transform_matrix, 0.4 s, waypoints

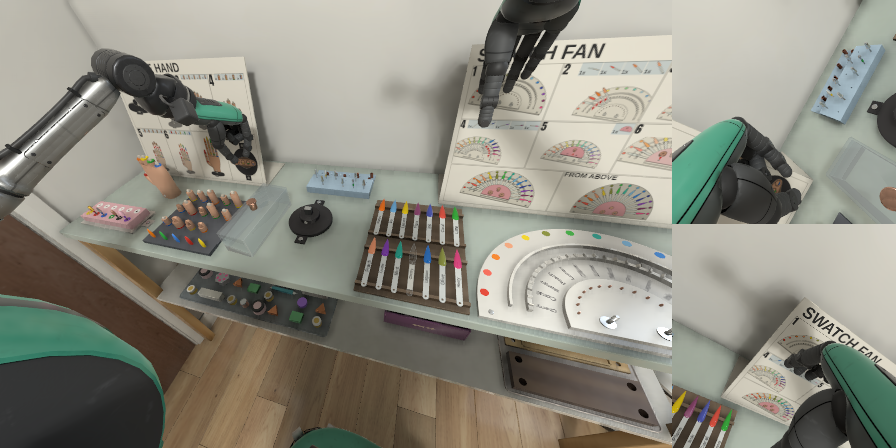R 602 4 256, 0 0 -100, 100 0 0, 96, tips 15 -12 123, 21 106 124, 4 106 125, -13 107 122, -28 104 102. L 528 448 147, 11 15 -98, -95 31 -6, 5, tips 15 -33 125, 16 -61 125, 6 -44 74, -10 -40 66, -22 -39 60. Camera 181 37 405, 61 35 -71, 40 -91 -10
right matrix: 0.000 1.000 -0.001 0.602 1.000 0.000 -0.001 0.004 -0.001 -0.001 -1.000 0.256; gripper: 0.096; thumb: 0.015 -0.012 0.123; index: 0.021 0.106 0.124; middle: 0.004 0.106 0.125; ring: -0.013 0.107 0.122; little: -0.028 0.104 0.102
left matrix: -0.300 -0.948 0.108 0.528 -0.937 0.314 0.151 0.448 -0.177 -0.056 -0.983 0.147; gripper: 0.005; thumb: 0.015 -0.033 0.125; index: 0.016 -0.061 0.125; middle: 0.006 -0.044 0.074; ring: -0.010 -0.040 0.066; little: -0.022 -0.039 0.060

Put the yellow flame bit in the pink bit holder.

right matrix: 0.001 1.000 -0.001 0.602 1.000 -0.001 0.000 0.004 0.000 -0.001 -1.000 0.257
left matrix: -0.529 -0.831 0.169 0.638 -0.829 0.549 0.106 0.340 -0.181 -0.084 -0.980 0.130; gripper: 0.004; index: 0.015 -0.061 0.125; middle: 0.006 -0.044 0.073; little: -0.021 -0.039 0.060
